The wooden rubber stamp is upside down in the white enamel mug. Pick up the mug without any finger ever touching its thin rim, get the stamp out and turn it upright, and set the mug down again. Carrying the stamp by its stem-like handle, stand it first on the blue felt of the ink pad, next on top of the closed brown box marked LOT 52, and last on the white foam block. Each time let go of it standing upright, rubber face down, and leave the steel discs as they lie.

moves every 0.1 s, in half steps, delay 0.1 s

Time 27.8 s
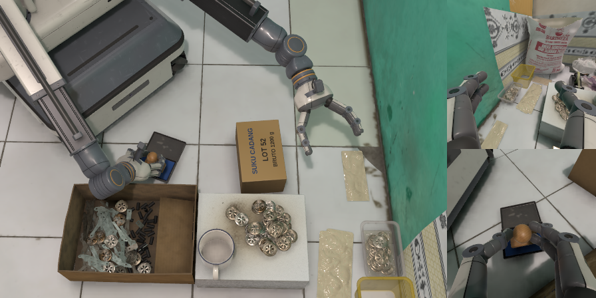C563 R446825407532572561586505449025t500479645i512520646m488521647e414767388 L563767391537521409407508464112t500565646i512436647m488436647e520746459

Rt500520491i500485494
R500494500t500521491i500484494m500482493
R500482500i500485495
R500464500
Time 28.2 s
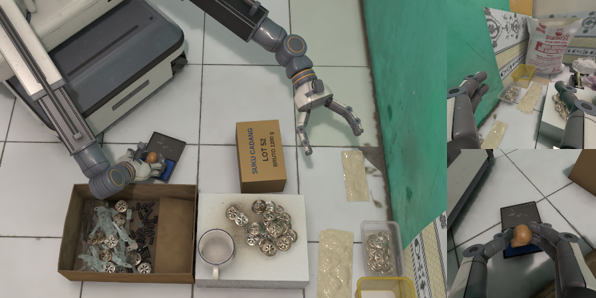C563 R446825407532572561586505449021t500481644i512518645m488520646e414767388 L563767391537521409407508464112t500565646i512436647m488436647e520746459

R500438500500502500500
R501412501500506500500
R506392503500514500500
R517386503501524499500
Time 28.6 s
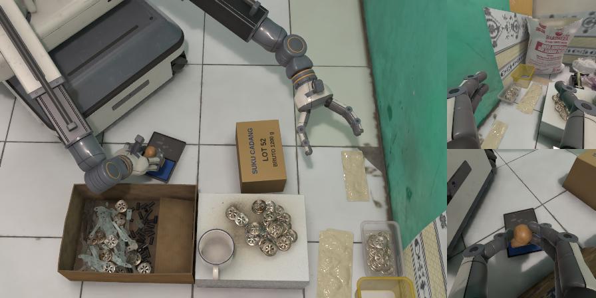C563 R446812407533573561585505448021t500481644i512518646m488520646e413757389 L563767391537521409407508464112t500565646i512436647m488436647e520746459

R548402503501530499500
R583428504501534499500
R610462506500534500500
R622486506500536500500
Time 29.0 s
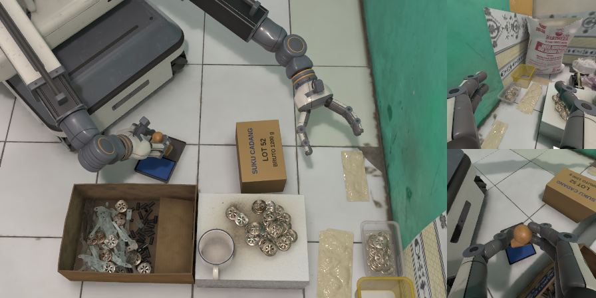C563 R456792408544572553572505431021t500481644i512518646m488520646e415740395 L563767391537521409407508464112t500565646i512436647m488436647e520746459

R624496506500536497500
R623498504500536497500
R624498506500536497500
R626498507500536497500
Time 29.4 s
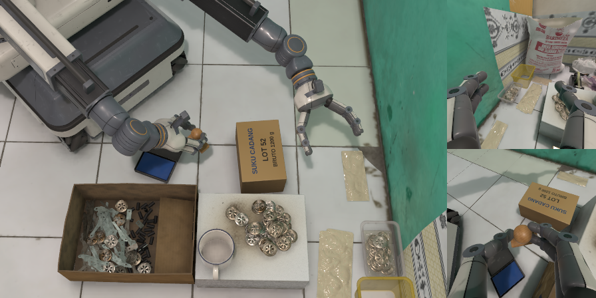C563 R483791408556573540553506415021t500481644i512518646m488520646e431739401 L563767391537521409407508464112t500565646i512436647m488436647e520746459

R624498506499534499500
R622500506499532499500
R613508506499522499500
R596518503500512497500
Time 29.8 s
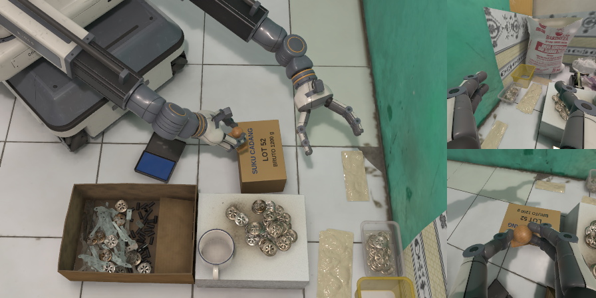C563 R509791409564573525531506405021t500481644i512518646m488520646e450739407 L563767391537521410407508464112t500565646i512436647m488436647e520746459

R561526501500506497500
R527528501
R506518500
R500506500
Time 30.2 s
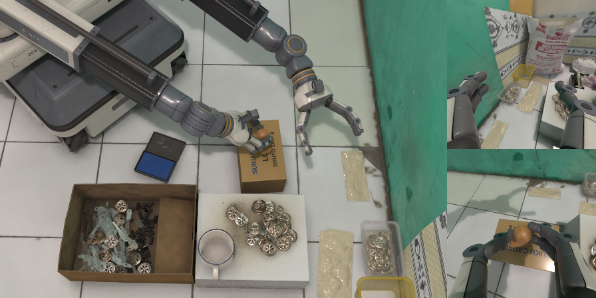C563 R523796409566572521525506403021t500481644i512518646m488520646e462744409 L563767391537521410407508464112t500565646i512436647m488436647e520746459

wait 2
R500498500
hold
R500498500499500501500
R499506501499500504500
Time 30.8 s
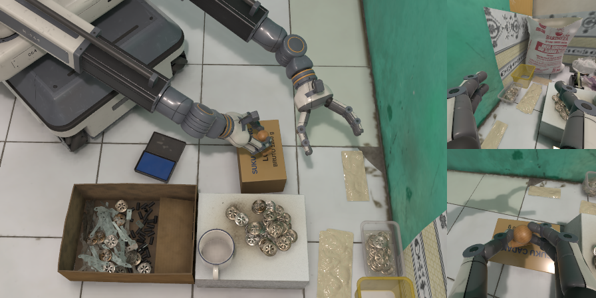C563 R523797409566572521525505403021t500481644i512518646m488520646e462746409 L563767391537521409407508464112t500565646i512436647m488436647e520746459

R499514501500500506500
R499522501500498506500
R499524501500498506500
R500520500
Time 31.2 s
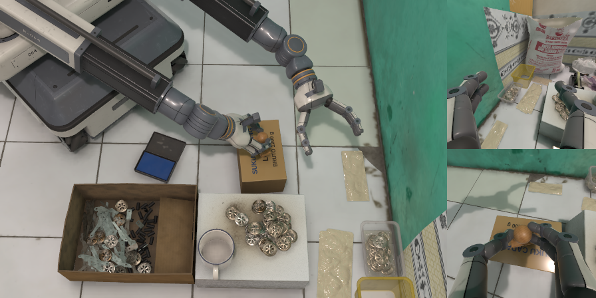C563 R523801410563574521525506403021t500481644i512518646m488520646e464747409 L563767391537521409407508464112t500565646i512436647m488436647e520746459

R500512500
R500504500
Rt500515494i500489496m500486495
Rt500505499i500496499m500495499
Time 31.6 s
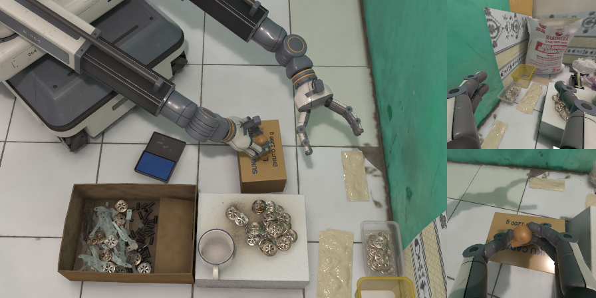C563 R523804410562575521526506404022t500480645i512518646m488520646e464750408 L563767391537521409407508464112t500565646i512436647m488436647e520746459

Rt500499500i500501500m500501500
Rt500498500i500502500m500502500
Rt500497500i500503500m500503500
Rt500496500i500504500m500504500
Rt500486500i500515500m500512500
Rt500485500i500517500m500514500
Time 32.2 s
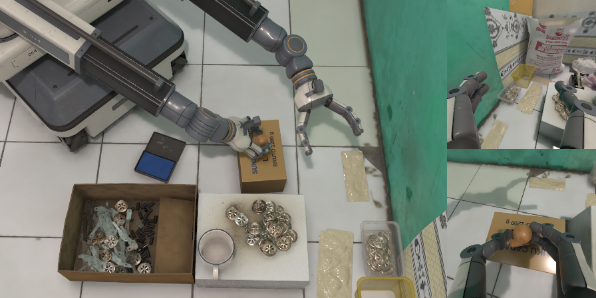C563 R523804410562575521526506404030t500476645i512522646m488524646e464750408 L563767391537521409407508464112t500565646i512436647m488436647e520746459

Ri500513500
Rt500494500
Rt500498501i500502501
hold
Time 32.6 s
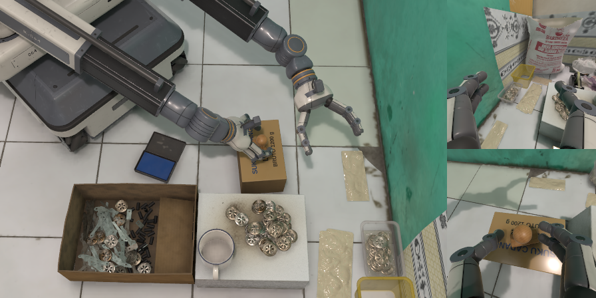C563 R523804410562575521526506404058t500462645i512537646m488536646e464750408 L563767391537521409407508464112t500565646i512436647m488436647e520746459

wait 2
R497496497t500502500i500498500m500498500
R497496494t500508499i500494499m500494500
Rt500507500i500492500m500493501
Rt500512500i500488500m500488500
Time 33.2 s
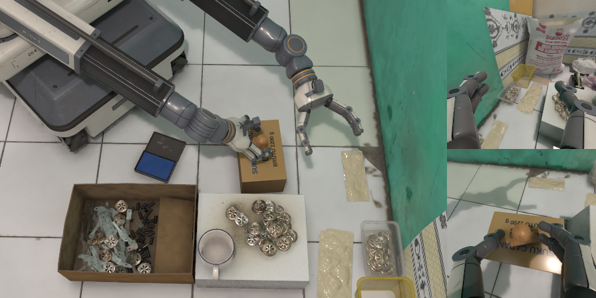C563 R523804409562575522526506404051t500466645i512534646m488534646e464750408 L563767391537521409407508464112t500565646i512436647m488436647e520746459

Rt500511500i500488500m500488500
Rt500512500i500488500m500488500
Rt500504500i500497500m500498500
Rt500510497i500492498m500492498
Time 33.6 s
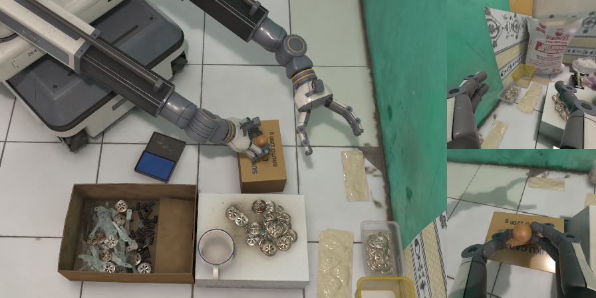C563 R523804409562575521526506404026t500478645i512521647m488521647e464750408 L563767391537521409407508464112t500565646i512436647m488436647e520746459

Rt500518493i500486495m500487495
Rt500522490i500482493m500482493
hold
R500494500t500521491i500482494m500482494
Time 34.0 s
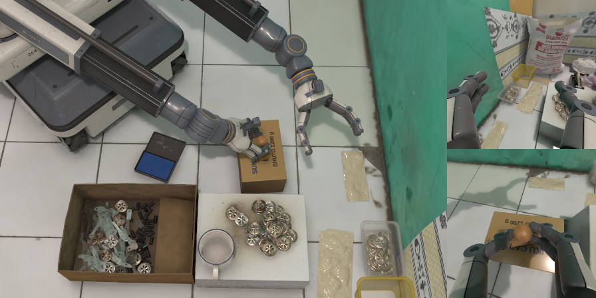C563 R523804409562575521526506404022t500481644i512520646m488520646e464750408 L563767391537521409407508464112t500565646i512436647m488436647e520746459

R500484500
R497470500
R494450494500504500500
R489436486500508500500
